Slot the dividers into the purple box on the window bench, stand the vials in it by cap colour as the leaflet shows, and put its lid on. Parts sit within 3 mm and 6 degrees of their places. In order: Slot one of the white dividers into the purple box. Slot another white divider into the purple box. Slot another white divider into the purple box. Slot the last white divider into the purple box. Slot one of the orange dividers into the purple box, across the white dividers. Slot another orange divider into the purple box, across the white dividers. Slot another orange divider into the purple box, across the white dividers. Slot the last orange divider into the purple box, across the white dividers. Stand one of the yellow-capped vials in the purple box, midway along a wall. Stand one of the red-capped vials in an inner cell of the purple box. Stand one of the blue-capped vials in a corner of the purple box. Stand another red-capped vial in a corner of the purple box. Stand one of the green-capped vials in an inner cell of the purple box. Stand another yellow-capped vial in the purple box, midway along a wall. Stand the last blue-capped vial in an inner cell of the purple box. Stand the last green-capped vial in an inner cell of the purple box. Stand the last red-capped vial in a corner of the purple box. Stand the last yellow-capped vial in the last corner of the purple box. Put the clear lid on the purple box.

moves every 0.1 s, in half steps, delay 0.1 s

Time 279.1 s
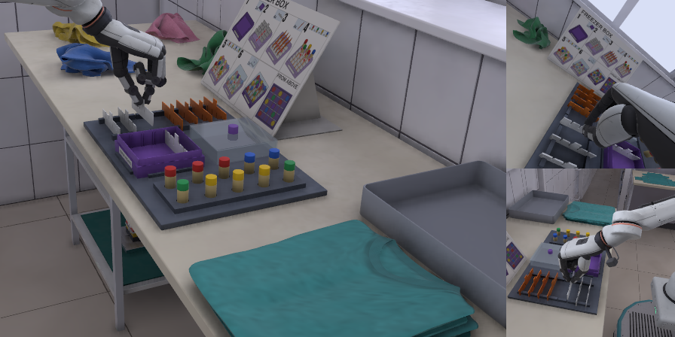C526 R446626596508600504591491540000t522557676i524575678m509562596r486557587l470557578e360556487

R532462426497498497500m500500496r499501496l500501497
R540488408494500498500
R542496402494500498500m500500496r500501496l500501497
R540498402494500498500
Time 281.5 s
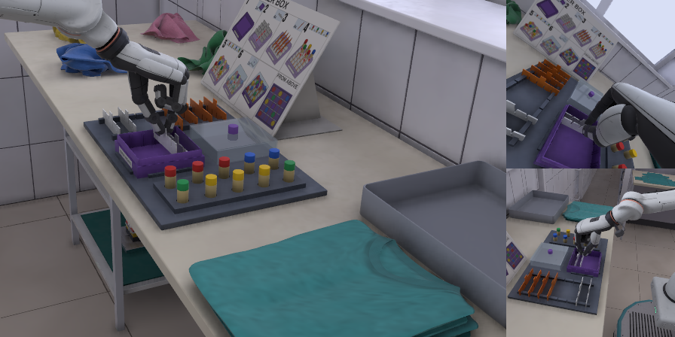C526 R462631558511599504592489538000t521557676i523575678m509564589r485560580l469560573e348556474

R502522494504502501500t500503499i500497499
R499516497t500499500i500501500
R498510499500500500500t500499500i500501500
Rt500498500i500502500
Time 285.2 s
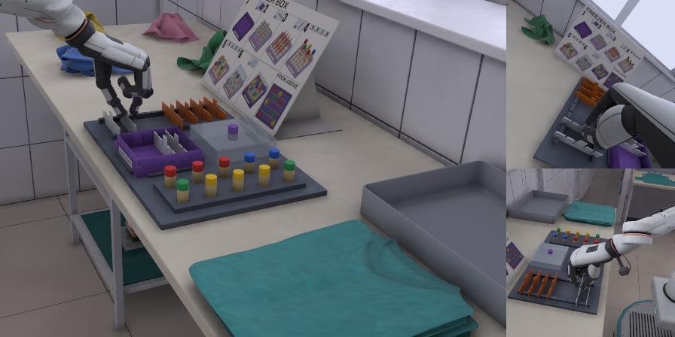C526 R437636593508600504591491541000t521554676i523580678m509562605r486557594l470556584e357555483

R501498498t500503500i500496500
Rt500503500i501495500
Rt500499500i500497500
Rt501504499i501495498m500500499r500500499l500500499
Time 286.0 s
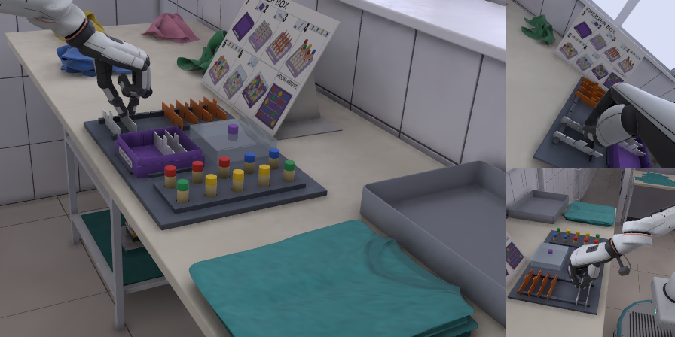C526 R438634593508600504591491541000t522557676i523575678m509562601r486557590l470556581e357555483

R514432471m500500496r500501496l501501497
R528450444496500499500m500500496r500501496l500501497
R540476419494500498500m500500496r500501496l500501497
R547492406494500498500m500500496r500501496l500501497
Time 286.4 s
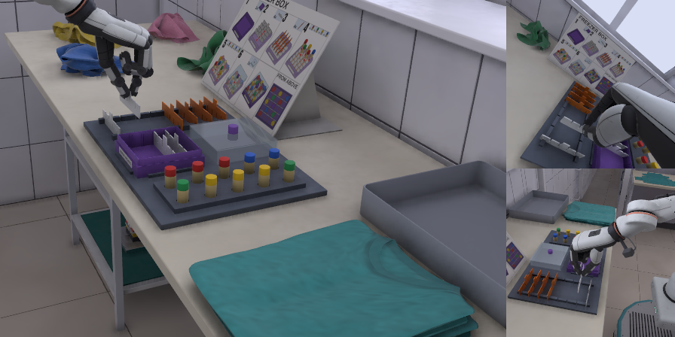C526 R442622585509600502591491541000t521557676i524575678m509562596r486558585l470558577e353555476

R548498402495500496500m500500496r500501496l500501497
R548500404495502496500m500501496l500501497
R546502410494502498500r499502498
R535510428494500498500
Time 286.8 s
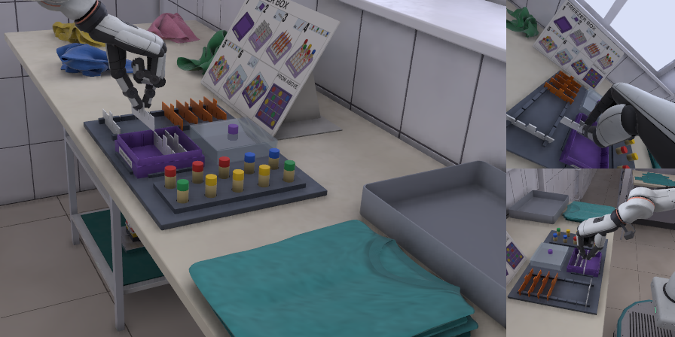C526 R452621564511599499591491541000t521557676i524575678m509563591r486559581l469559573e346556471

R524518449495500496500
R513512473m500500499r500502499
hold
hold
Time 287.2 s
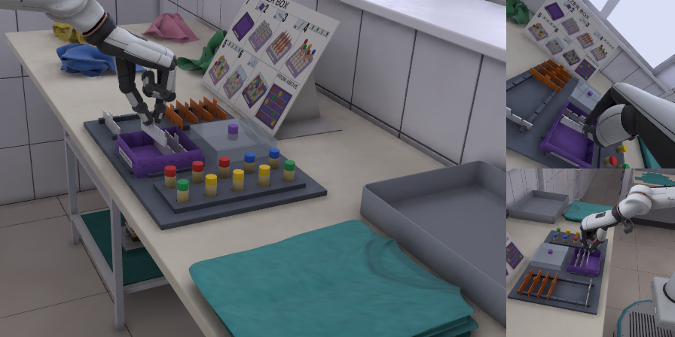C526 R457624555512599497590490541000t521557676i524575678m509564590r486561580l469559572e344557470

hold
R498506499499504497500
R496510499497506497500
R498512499
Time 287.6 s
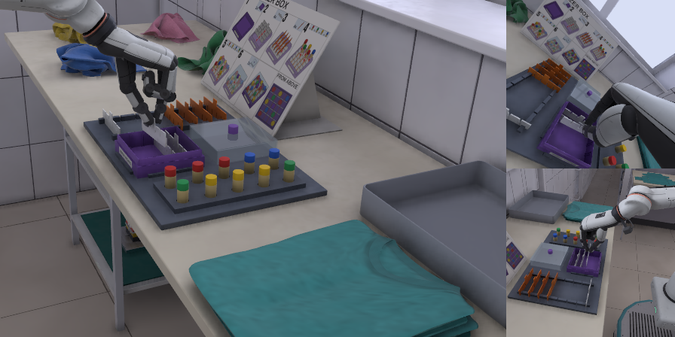C526 R457624555513599496591490540000t521557676i524575678m509564589r486561580l469559572e344557470

R500512500
R497510501
R497506503
R497506501504502501500
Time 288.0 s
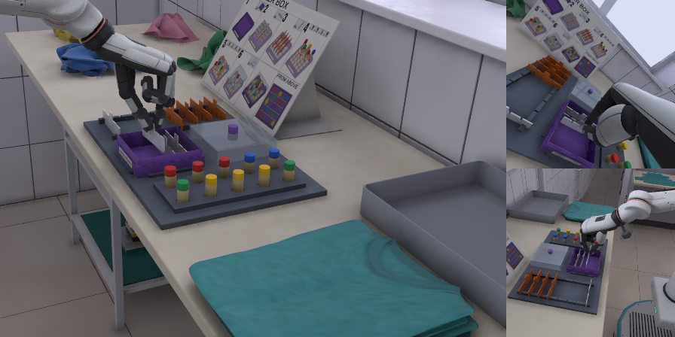C526 R457627555513599495591490539000t521557676i524575678m509564589r486561580l469559572e345556470

R501508498506500502500
R502510494508500503500
R503514491509500505500
R503520492509500505500
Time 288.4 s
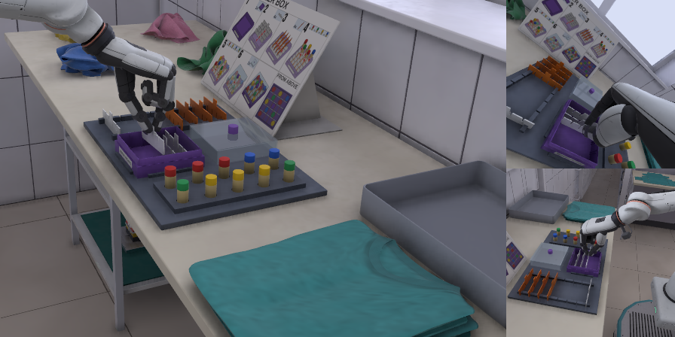C526 R457629555512599499592490538000t521557676i524575678m509564589r486561580l469559572e344557470

R504524493508500503500t501508497i501492497
R501522496t500503499i500497499
R499518497t500499500i500501500
Rt500499500i500501500
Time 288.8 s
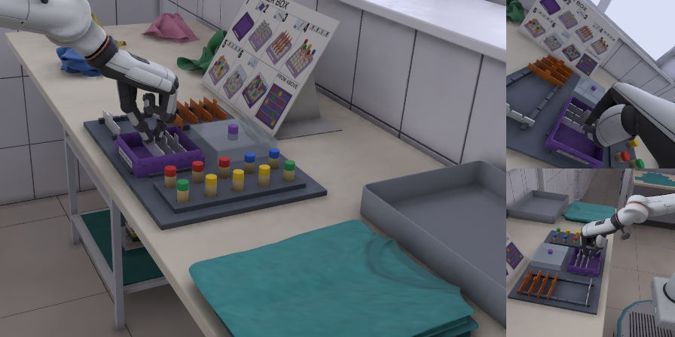C526 R457634554509600503592490538000t521557676i523576678m509564589r486561580l469559572e344557470

R499502497t500498500i500502500
Rt500498500i500502500
Rt500496500i499505500
Ri499504500
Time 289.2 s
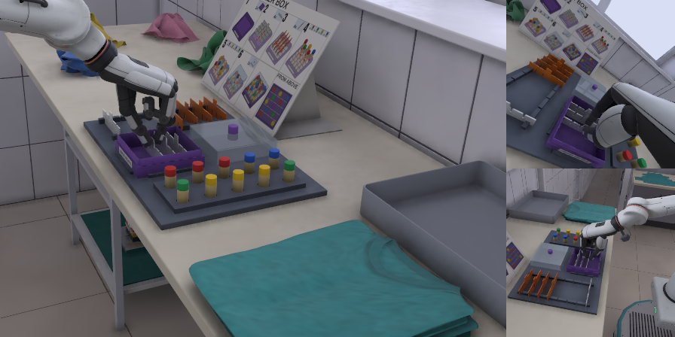C526 R457635554510599503592490538000t521554676i523578678m509564589r486561580l469559572e344557470

Rt500497500i499504500m500498507r500497504l501498505
Rm500499506r500498504l500498504
Rr500496506
R501496498m500500503r500497504l500499502
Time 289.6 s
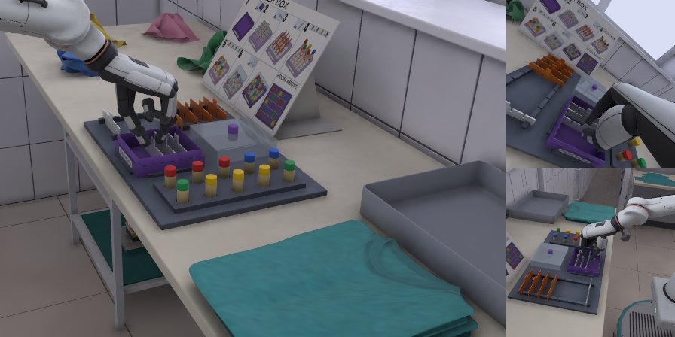C526 R457635554510599503592490538000t521551676i523581678m509562594r486559583l469558576e344557470

R500476500i500502501m500500503r500498504l501500502
R496456505m500500503l501500502
R479448525m500500503r500500502l501500502
R461456546m500500503r500500503l500500502
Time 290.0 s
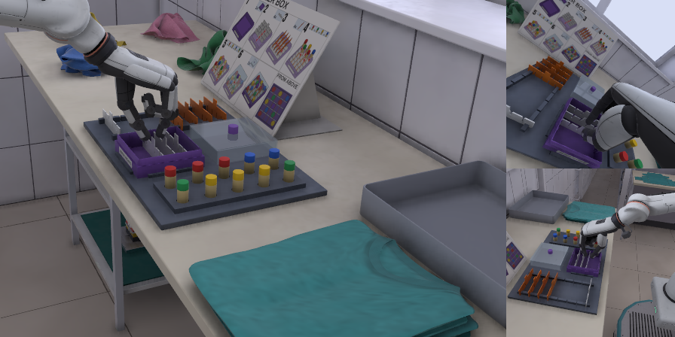C526 R457630555510599503592490538001t521551676i523583678m509562598r486556588l469557578e343557470

R448474565499498502500t500499500m500500503r500500503l500500502
R441492575m500500503r500500503l500500502
R437500580501498503500m500500503r500500503l500500502
R437500580501496503500m500500503l500500502
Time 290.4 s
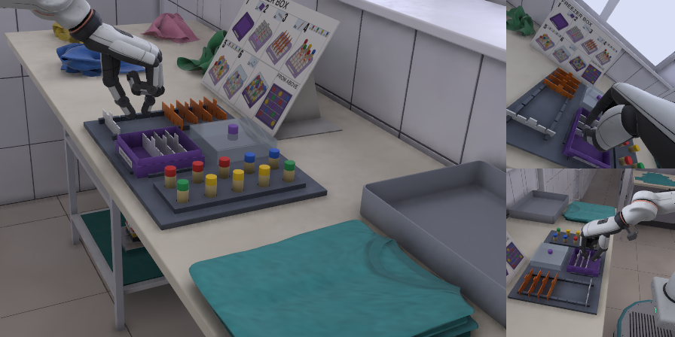C526 R446624568510600503592490538002t521550676i523583679m509562601r486556591l469557580e346556469

R437502578m500500503r500501502l501500502
R441508573
R457522553503498503500l501499501
R474534531l500499501
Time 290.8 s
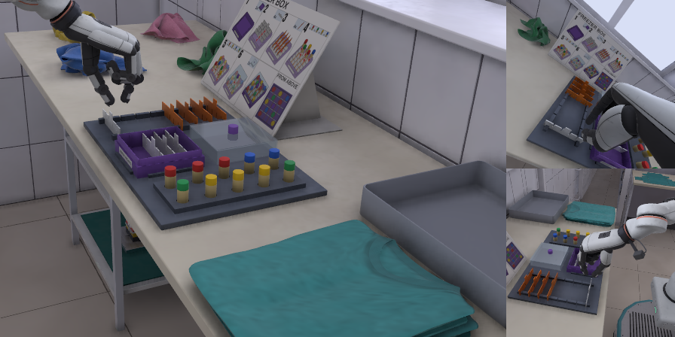C526 R432625586509600503591490540002t521550676i523583679m509562605r486557594l470557583e353556475

R490526511l500499501
R497510501l500499501
hold
hold
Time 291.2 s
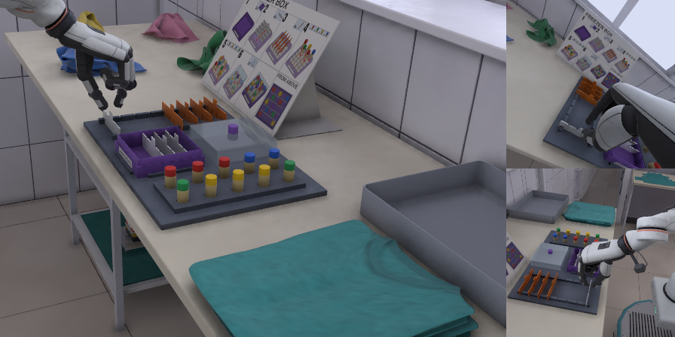C526 R429630589508600504591491540002t521550676i523583679m509562605r486557594l469556584e353555476

R501508498
R501518498
R501522498
R501520498t500502501i500496500
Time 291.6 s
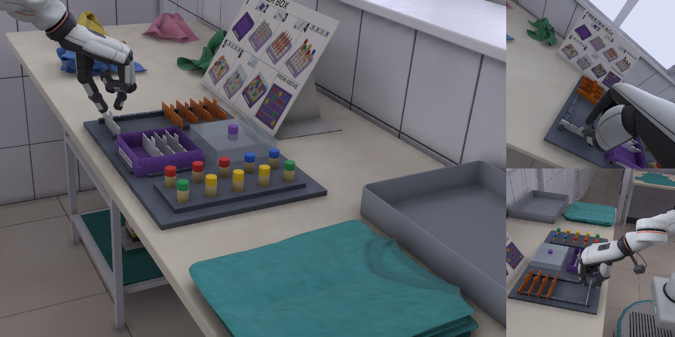C526 R429632589508600504591491540002t521550676i523583679m509562605r486557594l469555584e353555476

R501516498t500504501i500494500
R501508498t500504500i500493499
Rt500506500i501493500
R499500497t500506500
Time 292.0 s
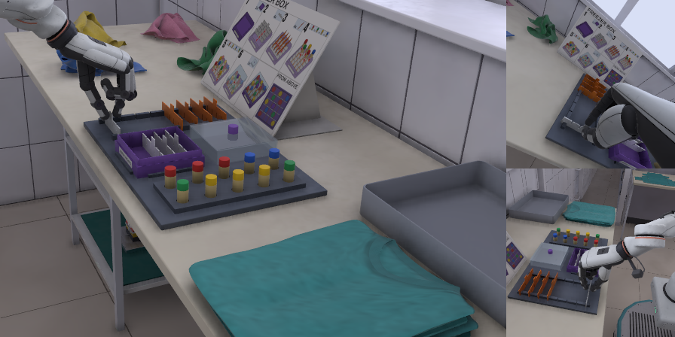C526 R430636589508600504591491540000t521553677i523578679m509562605r486557594l469555584e353555476

Rt500505500
Rt501503498i501495498r500500499
Rt501507497i501490496m500500497r500500496l501501497
Rt501511495i502486494m500499495l501501496
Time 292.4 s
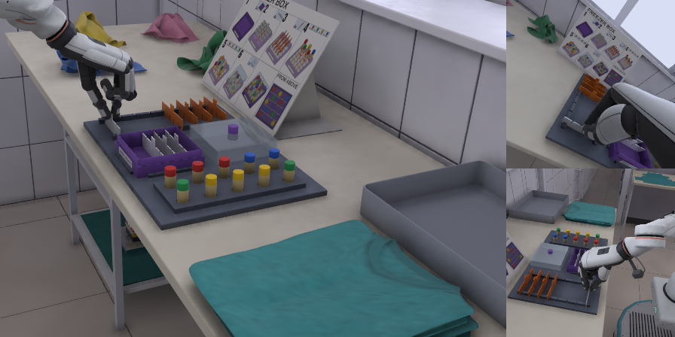C526 R429636589508600504591491540000t521556677i523575679m509562605r486557594l469555584e353555476

R501494498t501513496i502488496r500500496
R501478498i502488496m500500495r500500496l501501496
R501458496m500500495r500500496
R507438486r500501496l501501497
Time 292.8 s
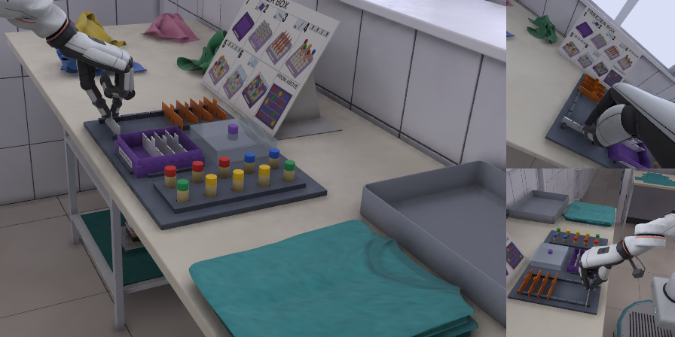C526 R429633589508600504591491540000t521556676i523574678m509562599r486557588l470557579e353556476

R517430470498500499500m500500496r500501496l500501497
R532450443496500499500m500500496r500501496l500501497
R545476423494500498500
R554494411494500498500m500501496r499501497l500501497
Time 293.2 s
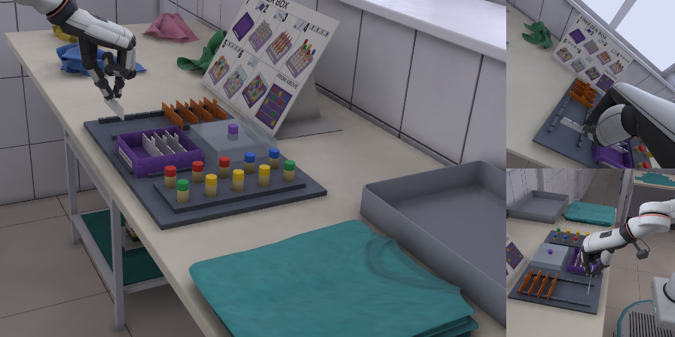C526 R433622583509600503591491540000t521557676i523574678m509562594r486558584l470558576e351556472

R554498409495500496500
R553500408493500496500
R549500411493500496500m500502498r500502498
R541510429
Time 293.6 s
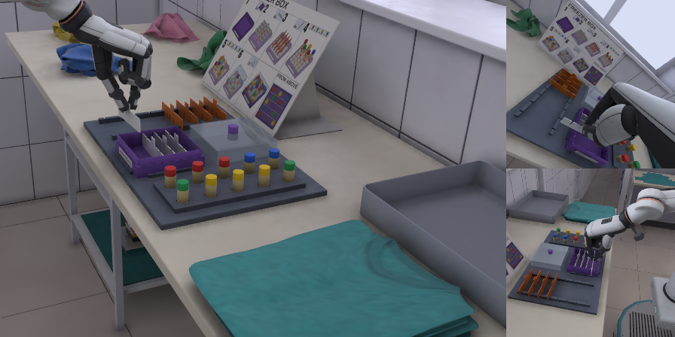C526 R446621561511599499591491541000t521557676i523574678m509563590r486559581l469559573e342557466

R530518449495502496500
R515516474
hold
R500500500498500499500
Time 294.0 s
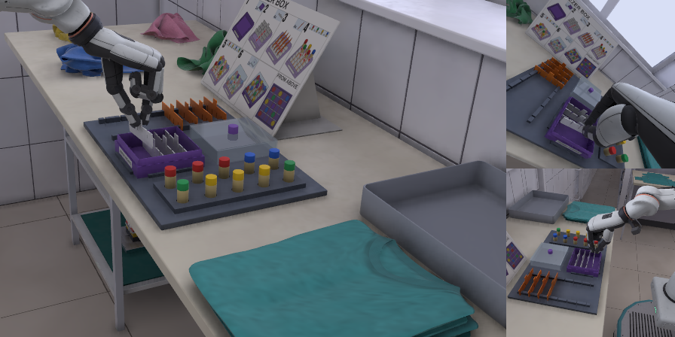C526 R451624552512599497591491541000t521557676i523574678m509564589r486560580l469559572e340558466

R500498500
hold
hold
R500504500500504500500
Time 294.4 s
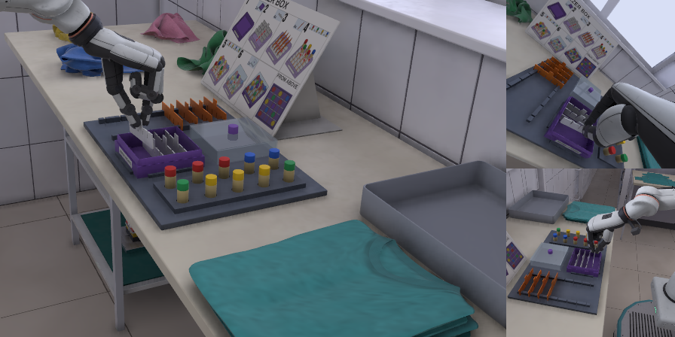C526 R451624552512599496591491541000t521557676i523574678m509564589r486560580l469559572e340558466

R500510500499506502500
R500512500
R500512500500502500500
R497508501
